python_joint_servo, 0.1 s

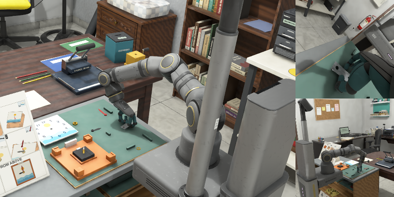R joints 27 77 46 63 -46 98 -168, 466 -49 9, -2 0 -100, -99 -13 2, 11, tips 15 23 90, 15 55 92, 6 37 55. Torso joints 532. Base. Camera -593 960 974, 60 -63 -49, -68 -73 10
arm.servo_j([0.474, 1.335, 0.809, 1.106, -0.801, 1.704, -2.940])
arm.gripper.move(0.011)
arm.move_thumb(0.015, 0.023, 0.090)
arm.move_index(0.015, 0.055, 0.092)
arm.move_middle(0.006, 0.037, 0.055)
torso.move(0.532)
base.move(0.000, 0.000, 0.000)

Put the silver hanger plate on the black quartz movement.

arm.servo_j([0.495, 1.293, 0.829, 1.125, -0.749, 1.727, -2.880])
arm.gripper.move(0.007)
arm.move_thumb(0.015, 0.024, 0.089)
arm.move_index(0.016, 0.051, 0.090)
arm.move_middle(0.006, 0.038, 0.055)
